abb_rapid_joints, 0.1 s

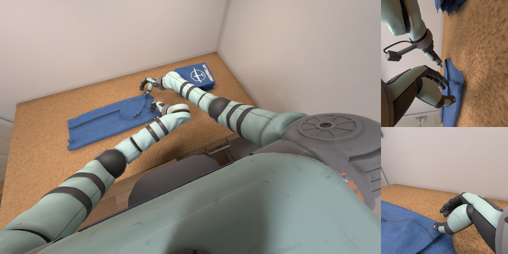R joints 49 8 -24 43 88 -38 8, 620 20 839, -6 77 -64, 99 14 7, 25, tips 13 21 105, 18 58 106, 4 58 105. L joints 46 -3 -63 72 26 -135 103, 460 4 839, 14 64 -75, -98 0 -18, 25, tips 13 -21 105, 18 -58 106, 4 -58 105. Torso joints 290. Base. Camera 93 -26 1396, 38 -18 -91, -38 -92 3
T_ROB_R: MoveAbsJ [48.8,7.7,-24.1,42.8,88.4,-37.8,7.6], vmax, fine, tool0;
T_ROB_R: g_MoveTo 24.8;
T_ROB_R: Set_thumb [12.9,20.6,104.7];
T_ROB_R: Set_index [17.6,58.2,105.7];
T_ROB_R: Set_middle [3.6,58.0,105.4];
T_ROB_L: MoveAbsJ [45.5,-3.0,-63.3,72.3,26.0,-135.4,103.2], vmax, fine, tool0;
T_ROB_L: g_MoveTo 25.2;
T_ROB_L: Set_thumb [12.7,-20.6,104.6];
T_ROB_L: Set_index [17.7,-58.4,105.5];
T_ROB_L: Set_middle [3.7,-58.2,105.0];
Set_torso [290.5];
Set_base [0.0,0.0,0.0];

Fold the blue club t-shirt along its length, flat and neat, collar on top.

T_ROB_R: MoveAbsJ [48.9,7.7,-24.0,42.6,88.6,-37.9,7.3], vmax, fine, tool0;
T_ROB_R: Set_thumb [12.6,20.4,104.7];
T_ROB_R: Set_index [17.7,58.8,105.7];
T_ROB_R: Set_middle [3.6,57.9,105.4];
T_ROB_L: MoveAbsJ [45.5,-2.9,-63.2,72.4,26.0,-135.4,103.1], vmax, fine, tool0;
T_ROB_L: g_MoveTo 25.8;
T_ROB_L: Set_thumb [12.5,-20.3,104.6];
T_ROB_L: Set_middle [3.6,-58.3,105.7];
Set_base [0.0,0.1,0.0];
